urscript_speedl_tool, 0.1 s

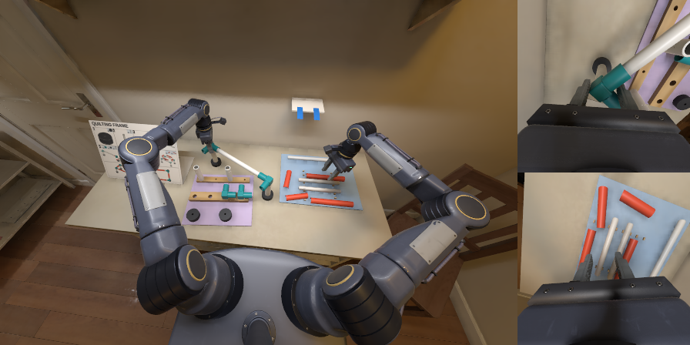R 300 610 436, -20 98 -5, -29 0 96, 41. L -244 641 624, 1 100 0, 15 0 -99, 50. Base. Camera 780, 0 81 59, 100 0 0

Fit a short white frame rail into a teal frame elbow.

speedl(in_tool([-0.086, -0.005, 0.102, -0.17, 0.13, 0.70]), a=5) # right
rq_move(164) # right
speedl(in_tool([0.000, 0.000, 0.000, 0.00, 0.00, 0.00]), a=5) # left
rq_move(162) # left
set_base([0.000, 0.000, 0.00])
